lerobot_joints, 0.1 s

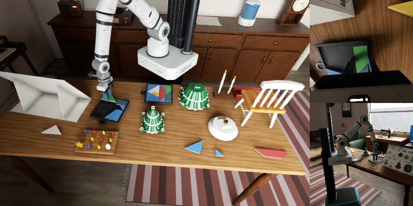R joints 0 41 120 0 19 62, 505 -1 48, 0 0 -100, -89 -46 0, 38. Torso joints 506. Base. Camera 890 721 774, -53 -47 -71, -68 74 2
{"j1.pos": 0.1, "j2.pos": 41.0, "j3.pos": 120.3, "j4.pos": 0.1, "j5.pos": 18.8, "j6.pos": 62.5, "grip.pos": 35, "t1.pos": 505.9, "forward.pos": 0.0, "left.pos": 0.0, "turn_left.pos": 0.0}

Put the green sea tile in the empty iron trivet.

{"j1.pos": 0.1, "j2.pos": 41.1, "j3.pos": 120.4, "j4.pos": 0.2, "j5.pos": 18.6, "j6.pos": 62.2, "grip.pos": 26, "t1.pos": 505.9, "forward.pos": 0.1, "left.pos": 0.0, "turn_left.pos": 0.0}
